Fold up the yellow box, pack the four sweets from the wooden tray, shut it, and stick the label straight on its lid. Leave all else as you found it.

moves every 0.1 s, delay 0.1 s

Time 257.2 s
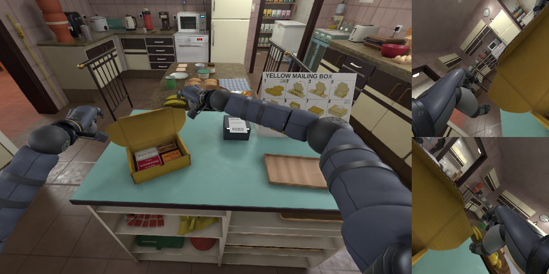C540 R475590408465580548438441552036t515511624i515581625m506544574r490540566l478539559e574566330 L406590375485580558502559419032t515485624i515421625m506456574r490460566l478461559e390599257 E481540

R493502481t500501500i500498500 L519502493
R498502478500499500500t501505500i501494500m500500499r500500499l501500499 L518502488
R499501477499498501500t503510499i501490499m500500497r500500497l501500497 L519501486500501499500
R496501479494494502500t506513499i501489498 L520501489499506494500t506499501
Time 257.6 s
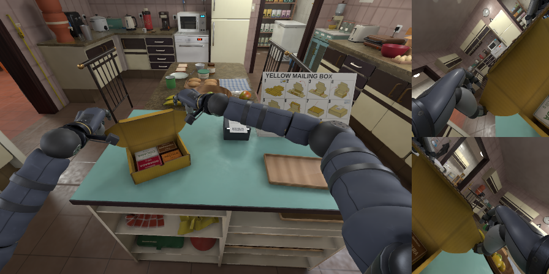C540 R474591400463580547437441550032t508512624i516575625m506544573r490540565l479539558e578569328 L413591370485580558502559419034t508488624i515421625m506456574r490460566l478461559e392602256 E481540

R493500481490490504500t507502500i499504500m500500502r500500501l500500501 L518500493497509490500t510497501
R492498487491491504500t508500501m500500503l500500502e502475502 L511500496497508490500t512496501
R496499495493494503500t508498501i499509501e499471503 L504500499498507492500t510497500
R498499498493494503500t508500501l500500501e498472503 L501500500498506493500t507497500
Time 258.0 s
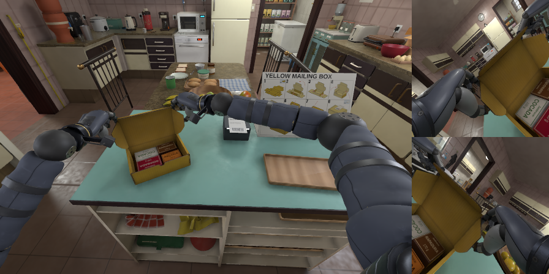C540 R471591394455583532433445549032t512513624i515578625m506544574r490540566l479539559e579559329 L419591368503583555499555417033t516486624i515421625m506456574r490460566l478461559e389600255 E481540

R500499500494495502500t508501501 L501499500498505494500
R500499500495496502500 L502498500499505494500
R500499499494495502500 L502499499499505494500
R500498499493494503500 L502498499498506494500t502497500
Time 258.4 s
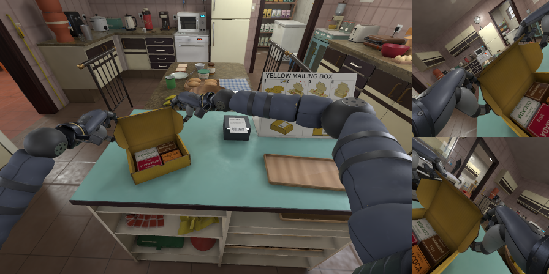C540 R471592394450584521431447549034t517513625i515579625m506544574r490540566l479539559e579555329 L420591368514584553497554416033t517486624i515421625m506456574r490460566l478461559e388599253 E481540

R499499498490491504500t503503500 L502498499496510490500
R498499497485486506500 L503499499495514485500t501497500
R497499495482484507500 L504499499495516481500
R496500492481483509500t502504499 L507499499494516479500
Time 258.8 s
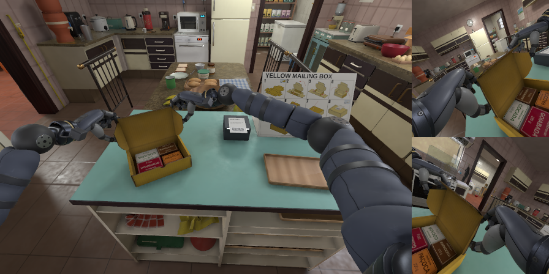C540 R470591391443582493426451546034t517512625i515579625m506544574r490540566l479539559e573569330 L422591367541581542491549413033t516487624i515421625m506456574r490460566l478461559e386595254 E481540

R495500490484489509500 L511499498496511482500t502496500
R493501488490498506500t500505499i501496500 L514500497499502488500
R495500490495503503500t500509499i501492499m500500497r500500498l500500498 L512501497500497493500
R498499494t500513499i501488499r500500497
